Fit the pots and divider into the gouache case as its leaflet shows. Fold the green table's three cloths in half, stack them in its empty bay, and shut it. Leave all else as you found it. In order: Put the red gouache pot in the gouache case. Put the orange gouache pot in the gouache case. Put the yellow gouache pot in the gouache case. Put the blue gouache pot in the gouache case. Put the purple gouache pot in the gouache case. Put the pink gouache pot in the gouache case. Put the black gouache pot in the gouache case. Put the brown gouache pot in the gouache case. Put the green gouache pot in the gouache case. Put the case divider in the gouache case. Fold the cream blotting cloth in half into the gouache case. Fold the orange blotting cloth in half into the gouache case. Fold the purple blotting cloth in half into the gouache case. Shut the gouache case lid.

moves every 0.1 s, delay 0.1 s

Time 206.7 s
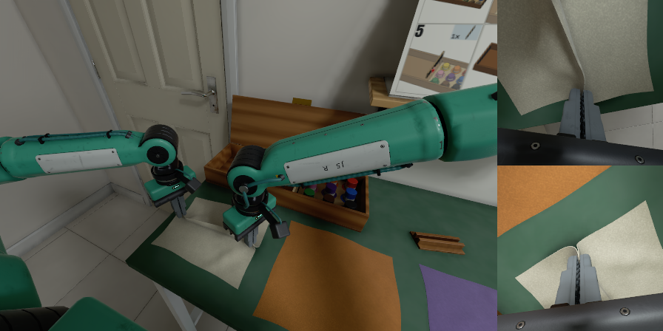C536 R501607319500600500424501435002e582515294 L453607341500600500424500435002e365551314 E522536

R502490499500517500500 L500489499500518500500
R502490499500517500500 L500490499500517501500
R502490499500517500500 L500490499500517501500
R502490498500518500500 L500489499501517501500
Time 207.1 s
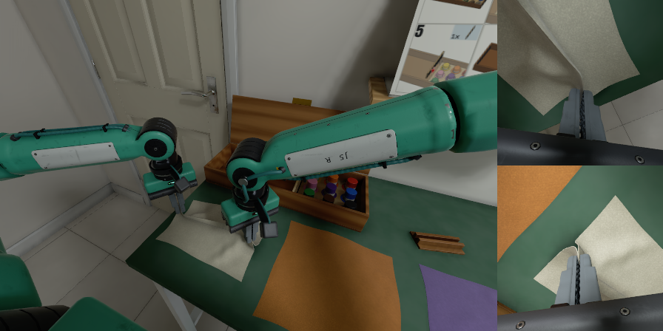C536 R501603320500600501410500455002e582511292 L454602341500600500410500456003e365550314 E522536

R502490498500518499500 L499489499501517500500
R502490498499517499500 L499490499500517501500
R502490498499517499500e494489494 L498490500500517501490
R504490499500518499500 L499490500500518501500
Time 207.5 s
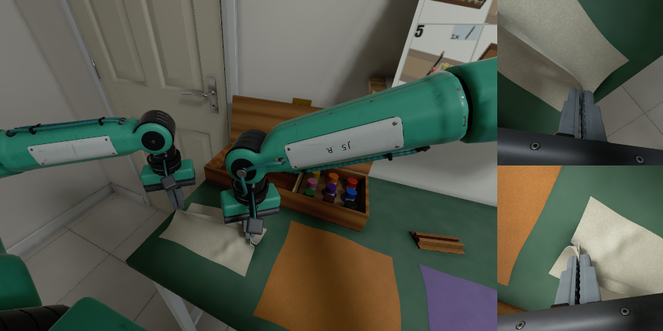C536 R501599319499600500402499478002e581507290 L454598341501600500402501479004e365549315 E522536

R504490499500518499500 L498489499500518501500
R504491498499518499500 L497489500501518501500e502495500
R505491498499518498500 L497489501501517502500
R506491498499519498500 L497490500501518502500
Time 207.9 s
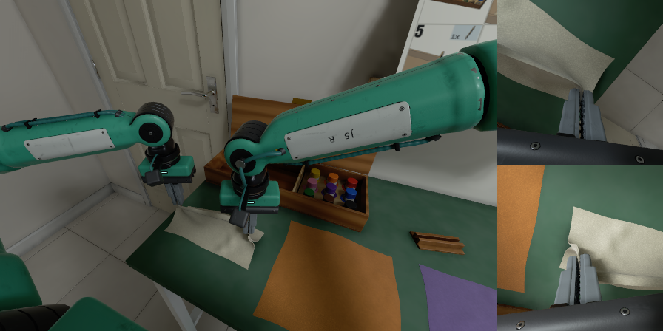C536 R500596320498600500400498503003e580502287 L454594341502600500400502504002e365548315 E522536

R506490499500519498500 L497490500501518502500
R506491499499519498500 L497490501501518502500
R507491498499518497500 L497489501501517502500
R507490498499518497500 L496489501501517502500
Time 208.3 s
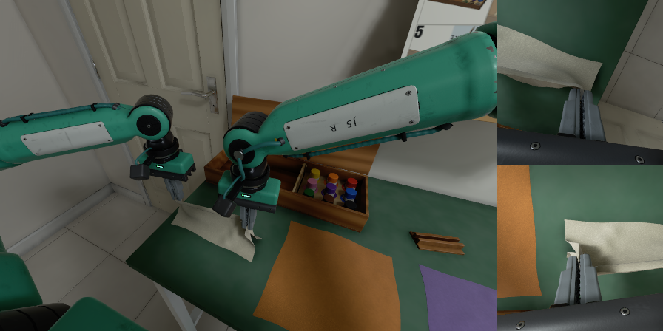C536 R500592320498600501403497525002e578498284 L455591341502600500403502526002e365547315 E522536

R508485499500515497500 L497484502501514502500
R509480500500510497500 L497478504501509502500
R510474501500506497500 L498472505502505502500
R511471502501503496500 L499469507503502502500e505487503
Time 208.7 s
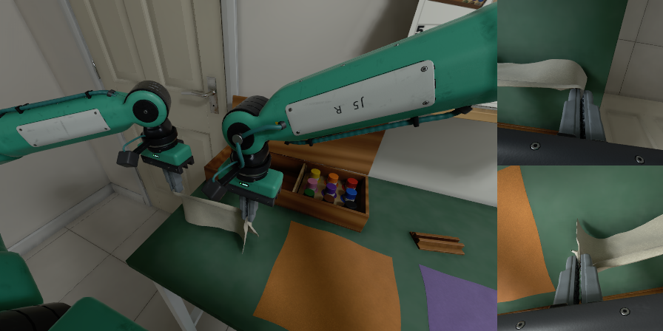C536 R500585321498600502410497543004e578493281 L455583342503600500410502544002e366546316 E522536

R512469504 L500468508503501502500e506486504
R513470506501501496500 L501469510503501502500e507486505
R515473512501502496500 L503473515503501501500
R517477516502502495500 L505476520503500501500
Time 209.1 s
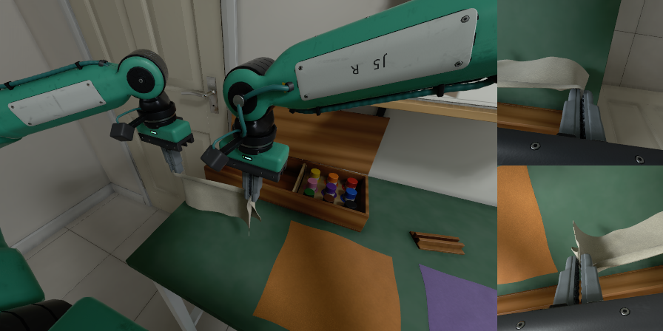C536 R502573323499600505410497544004e579489276 L457572345504600503411502545002e369540317 E522536

R519483521 L507482525503500502500
R521489524501501496500 L509488528503500502500
R523493527501501496500 L510492530503500501500
R522494526502501496500 L510494529504500501500e515491511
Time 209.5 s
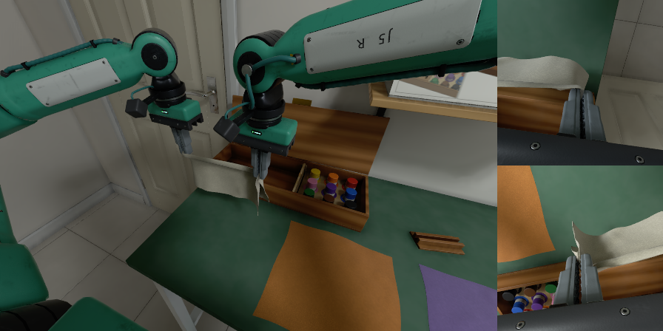C536 R507566334501600508410497544004e580489276 L462564356505600506411502545002e374535322 E522536

R519495521 L507495524
R516496514501502496500 L504495517
R512498507 L500497510502500502500
hold
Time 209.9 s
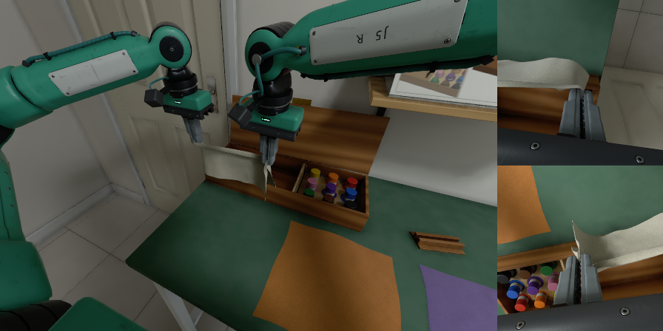C536 R511564342502599510410497544004e581491278 L467562364506599508411502545002e380532326 E522536

hold
hold
R508500498
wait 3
R508500498499498497500 L495500501500497502500
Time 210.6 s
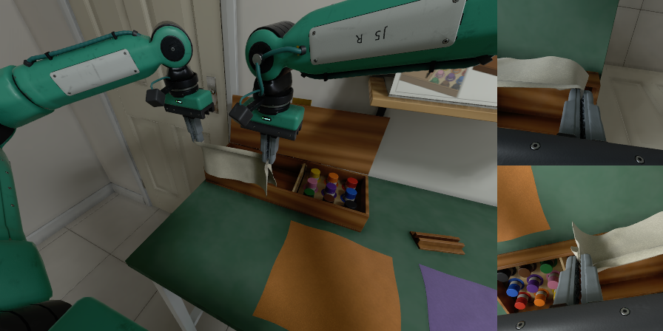C536 R512564343502599511410497544004e581491278 L467562365506599509411501545002e380532326 E522536

R508500498499494497500 L495500501500493501500
R508500499499489496500 L495500501500488501500
R507500499499486495500e500503503 L496500501500484501500
R507500498499484495500e500503504 L496500501500483500500
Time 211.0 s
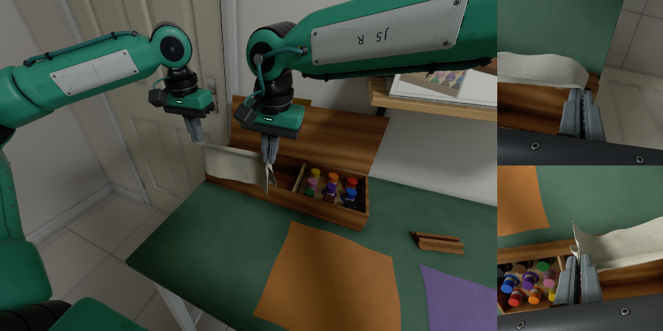C536 R512564343502599511407498536003e582492278 L467562365507599509407503537002e380532326 E522536

R507500498499484495500e501505504 L497499501500483500500
R507500499499484496500e502506505 L497499501500483500500
R506500500498484496500 L497499501500482500500
R505499499499483496500 L497499501500482499500
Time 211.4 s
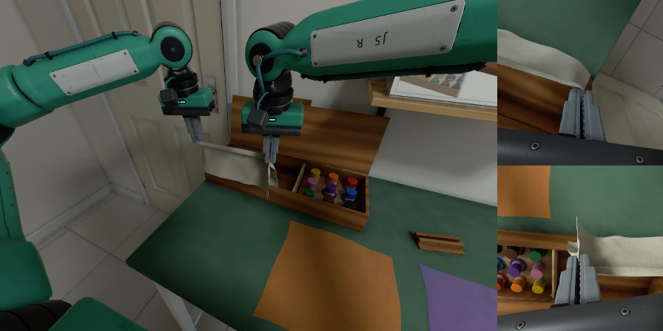C536 R512564343504599511401502516002e582494280 L467562365506599509402505517002e380532326 E522536

R505500499499483496500 L498500500499482499500
R505500499499483497500 L498500500499483499500e501497499
R504500499499483497500 L499500500500483499500
R503499499499483497500 L500499500500482499500
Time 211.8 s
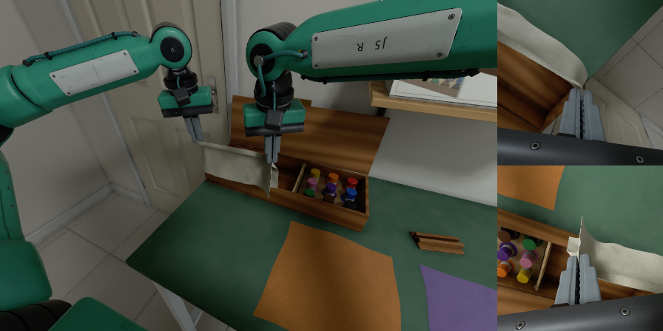C536 R513564343505599511401506492002e584496281 L466562366507599510401507492002e380531326 E522536

R502499499499483497500 L500499500499482499500
R502500500499483497500 L500499500499482499500
R502499500500483497500 L500499500500483499500
R502499499500483498500 L501499499500483498500
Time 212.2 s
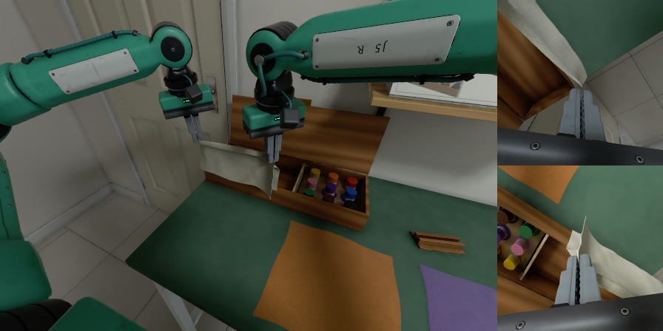C536 R514564344506599511407509465002e585498283 L466562366506599510407509465002e380531326 E522536

R501499499499482498500 L501499499499483498500e500496499
R501500500499482498500 L501499499499483498500
R501499500499483498500 L501499500500483498500
R501499499500484498500 L501499499500483498500
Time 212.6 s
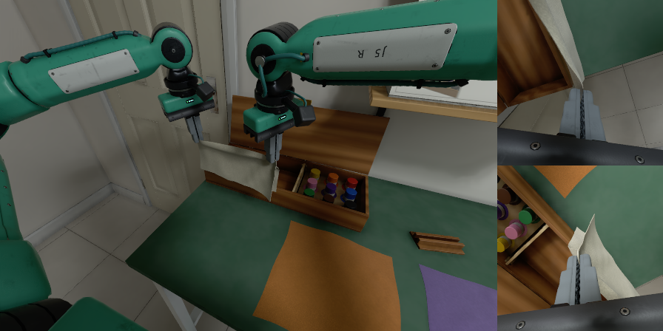C536 R514564344506599511419512443002e586501284 L466563366506599511418511443002e380530325 E522536

R501499499500483498500 L501499499499483498500
R501499499500483498500 L501499499499483498500
R501499500499483498500 L501499500499483498500
R501499500499483498500 L501499500500483498500
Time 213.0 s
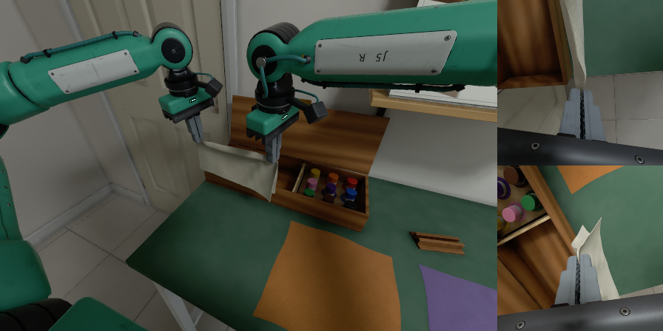C536 R514564344506599512435513425002e588503285 L466563367506599512435513425002e380530325 E522536

R500499500499484498500e500503502 L501499500500484499500
R500499499500487498500 L501499499500487499500
R500499499500490499500 L501498499499490499500e501496499
hold
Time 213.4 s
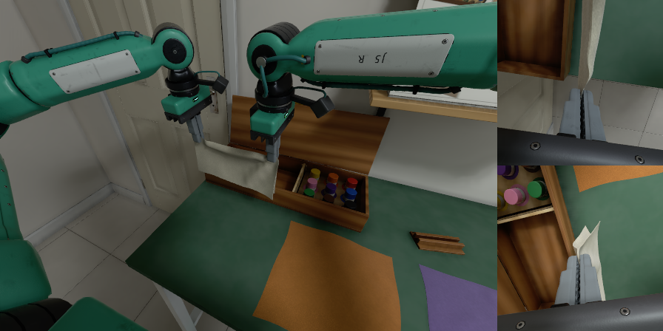C536 R514564345506599513454514412002e588504286 L467563367506599513454514412002e380529325 E522536

L501498499500498500500
hold
R501499498 L500499498
hold
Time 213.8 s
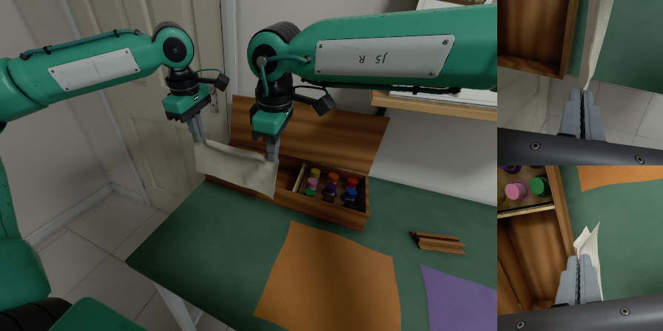C536 R514564345506599513458514410002e588504286 L467562367506599512458514410002e380528325 E522536

hold
hold
hold
hold
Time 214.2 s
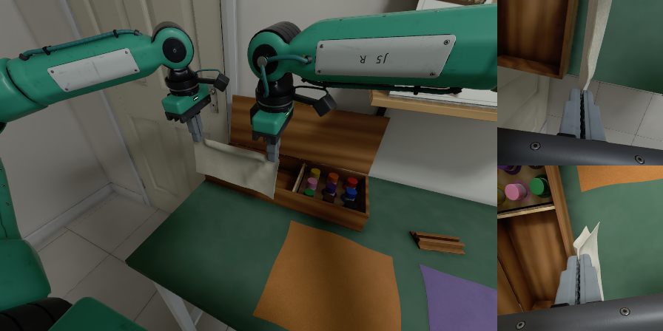C536 R514564345506599513458514410002e588504286 L467562367506599512458514410002e380528325 E522536

hold
hold
hold
hold
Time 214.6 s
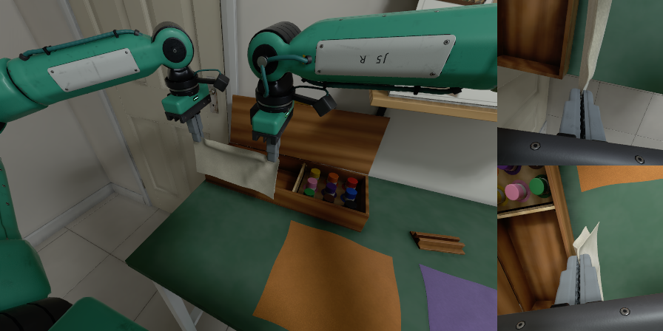C536 R514564345506599513458514410002e588504286 L467562367506599512458514410002e380528325 E522536

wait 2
R503499505501499499500 L504499505501500500500
R507499512 L507499512502500499500
R512499520502500499500 L511499520502500499500
R515499526503500499500 L514499526503500499500
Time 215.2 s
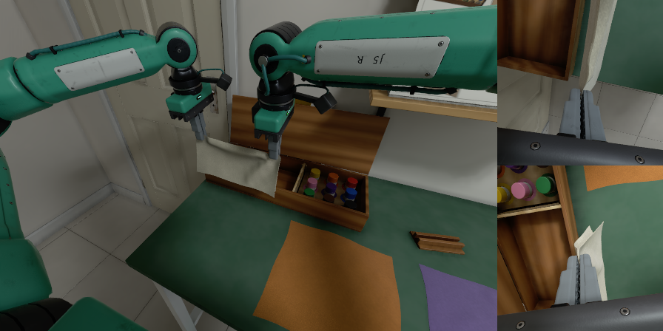C536 R516564348507599513459515410002e588505287 L468562371507599514458515410002e382528326 E522536

R516499529504500499500 L516499529504500499500
R516499529504500499500 L516499529504500498500e517495511
R515499528504500498500 L516499529504500498500e518494511
R515498529504500498500 L516499528504500498500
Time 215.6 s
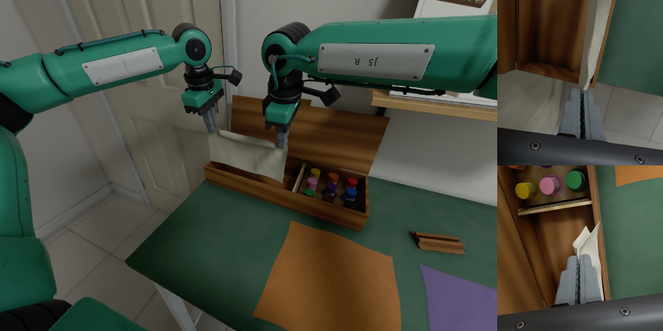C536 R522564361508598518459520411002e588508289 L475563383508598518459520411002e388526330 E522536

R515499529504500498500 L515499528504500498500
R516499529503500499500 L515499529
R516500528503500499500 L516500529503500499500
R516501528504500498500 L516502528504499499500e521499511
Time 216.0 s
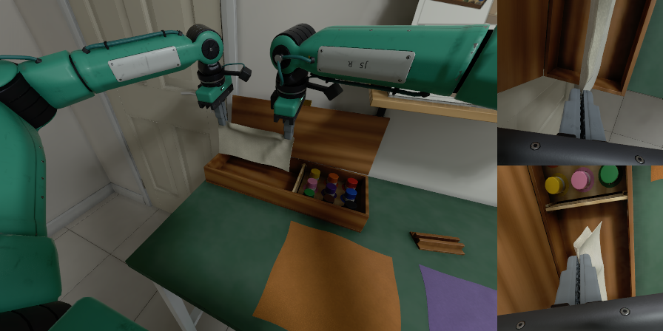C536 R527564372510597522460524412002e585511291 L480563394510597521459524412002e396526335 E522536

R514505528505500498500 L515505527505499498500e518500509
R513510526505500498500 L514509526506500497500e515504509
R512516523505500498500 L512516524506500497500
R510521519505500498500 L510521519505500498500
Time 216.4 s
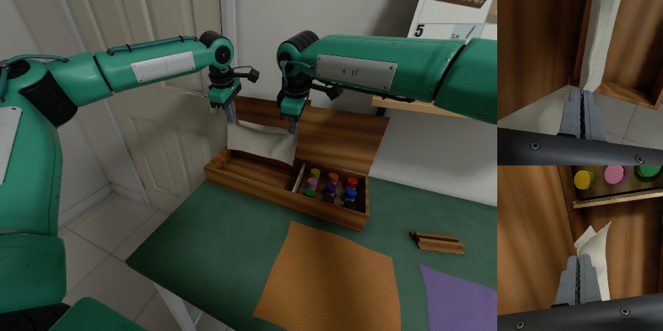C536 R534567385513595528460530413002e582515294 L487566408513595528460531414002e403526339 E522536

R507526512 L506527511
R504528505 L503528504
R502525500 L501524500
R501517499 L500517498e500506502
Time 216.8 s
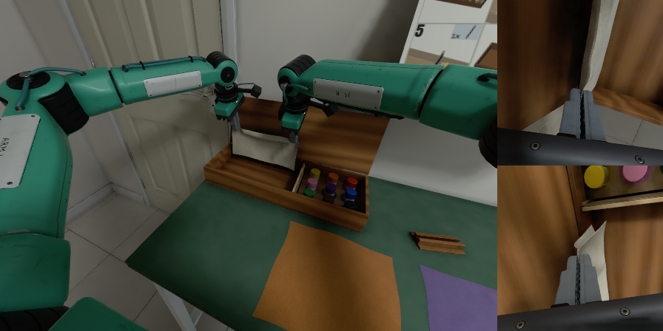C536 R536579390514594531461534415002e583521297 L489578412514594531461534414002e405531342 E522536

R500509498 L500508498
R500502498
hold
hold
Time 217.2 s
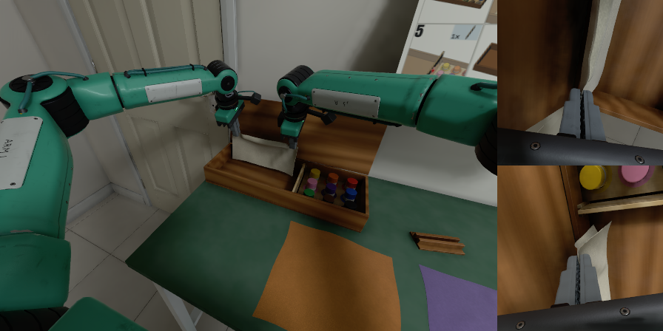C536 R536583390514594531461534415002e583523298 L489581412514594531461534415002e404532342 E522536

hold
hold
hold
hold
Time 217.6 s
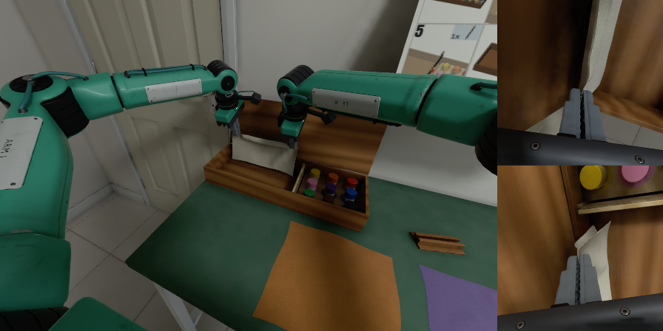C536 R536582390514594531461534415002e583523298 L489581412514594531461534415002e405532342 E522536

hold
hold
hold
hold
R501502500 L501502499
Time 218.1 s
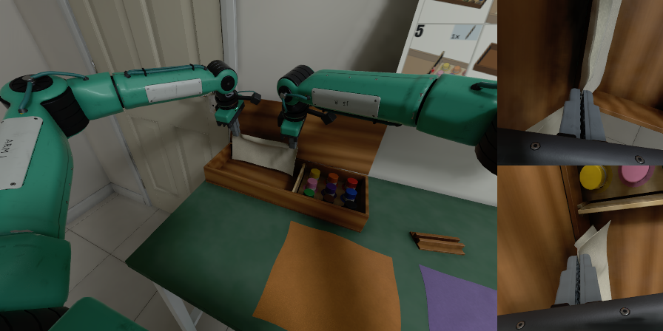C536 R536582390514594531461534415002e583523298 L489581412514594531461534415002e405532342 E522536

R502505502 L501505500499500500500
R503509503 L500507497496500502500
R503511503498500501500 L498507493493500503500
R501511497495500502500 L496506489492500504500
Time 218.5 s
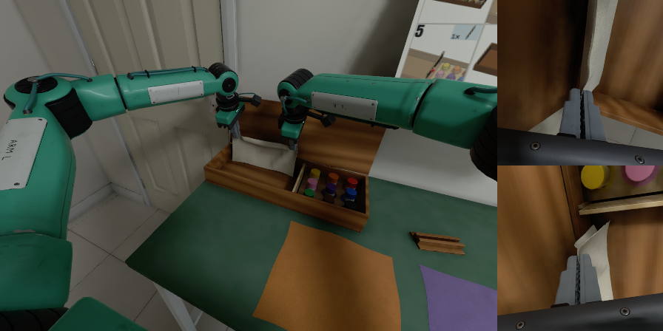C536 R537585391514594531461534415002e583525298 L489583412513595528460531414002e405533343 E522536

R497508491493500503500 L495505487491500505500
R494506486492500504500 L495505486492500504500
R494507484491500504500 L495507487494500503500
R495508485492500504500 L495509488495500502500
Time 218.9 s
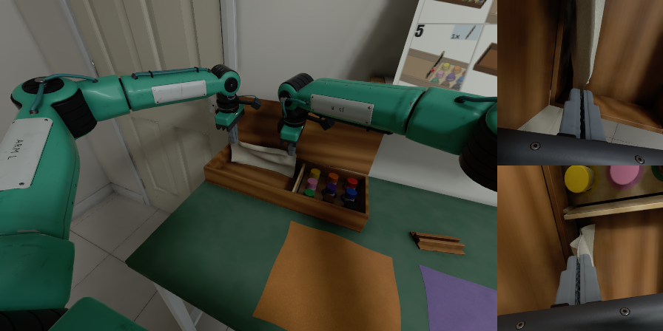C536 R536589389511597522459524412002e583528300 L487586408508598517459518411002e407533343 E522536

R495509486494500503500 L496510488496500502500e500501500
R495509487496500502500e500504501 L496510488496500502500
R495509486496500502500 L495509488497500502500
R495509487496500502500 L495510488497500502500
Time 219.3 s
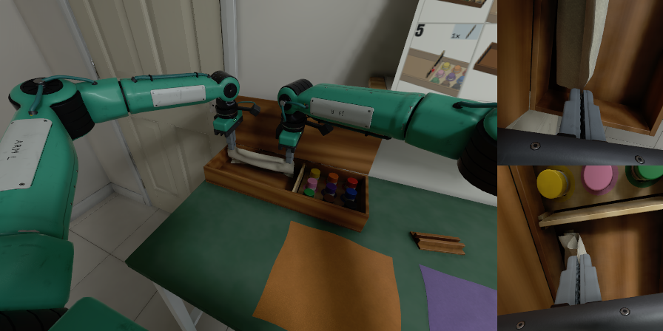C536 R533593383506599512459514410002e584530300 L485591403505599510458511410002e406534343 E522536

R495510487495500502500 L495510489496500502500
R495510487496500502500 L496510489
R495510487496500502500 L496510489497500501500
R495509487497500502500 L496509488498500501500
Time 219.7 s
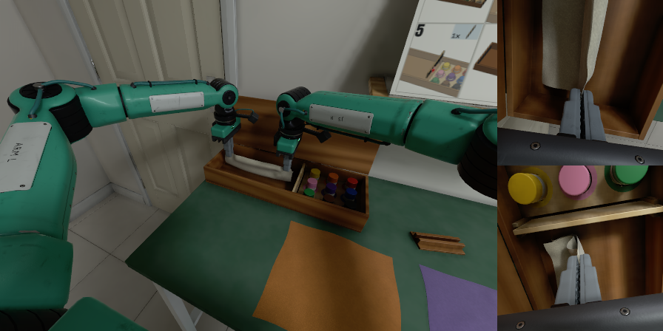C536 R531597378504600507458508409002e585532300 L483595399503600506458506409002e404536343 E522536

R495509487498500501500 L496509489498500501500
R496510488499500501500 L496509489
R496510488498500501500 L496510489498500501500
R496510488 L496510489
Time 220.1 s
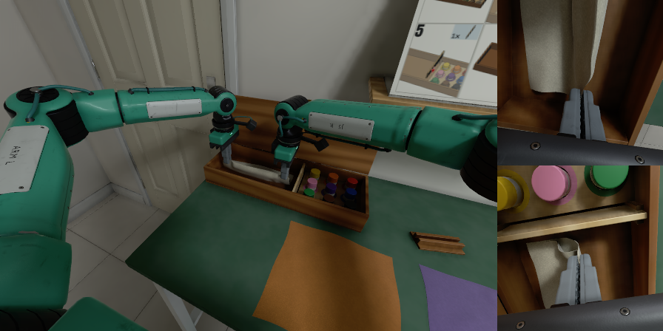C536 R529601374502600504458504409002e587533300 L481600395502600503458503409002e402538342 E522536

R495509487 L496510489
R495509488499500501500 L495509489499500501500
R495509488498500501500 L495509489498500501500e497502499
R496510488 L496510489e497502499
